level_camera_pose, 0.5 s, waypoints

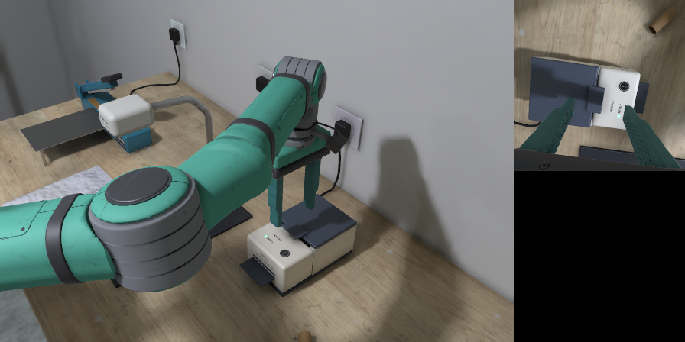R 68 614 705, 0 100 0, -79 0 -61, 74. Camera 767, 0 59 81, 100 0 0
R517653426500600500421500439074

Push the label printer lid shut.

R513641423500600500421500439128
